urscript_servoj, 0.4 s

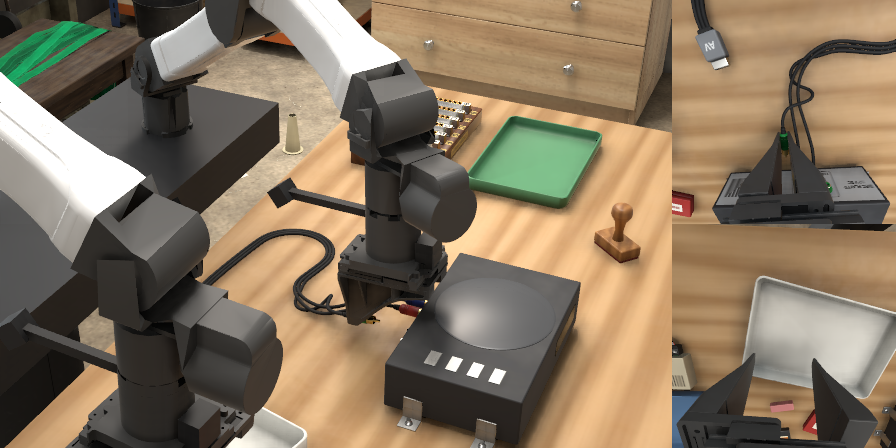R joints -1 30 89 64 90 3, 398 -305 880, -5 1 -100, 7 100 0, 75. L joints 29 57 53 67 90 29, 454 51 830, 4 -3 -100, 0 100 -3, 10. Camera 844 -843 1545, -36 77 -53, 91 42 0
servoj([-0.0246, 0.5223, 1.5573, 1.1166, 1.5647, 0.0444]) # right
rq_move(0) # right
servoj([0.5143, 0.9920, 0.9329, 1.1655, 1.5649, 0.5118]) # left
rq_move(223) # left

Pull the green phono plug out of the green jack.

servoj([0.5831, 0.8178, 1.2860, 0.9376, 1.6561, 0.5533]) # left
rq_move(255) # left
